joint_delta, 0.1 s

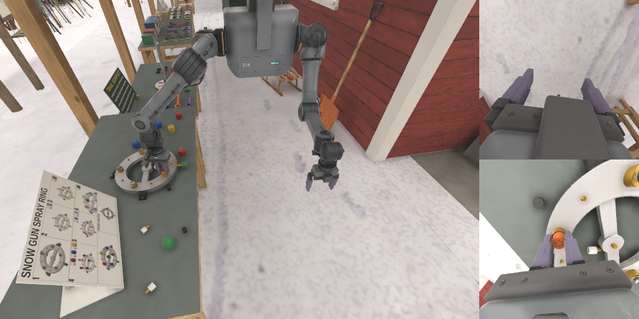R joints 98 4 132 98 47 2 -2, 383 -503 66, 0 0 -100, -13 -99 0, 24. L joints 20 -1 -5 82 4 -102 2, 542 206 48, 0 0 -100, 0 -100 0, 94. Torso joints 526. Base. Camera 1157 -175 832, -73 4 -69, 8 100 -3

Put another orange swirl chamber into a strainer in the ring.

R499500501499499499500514
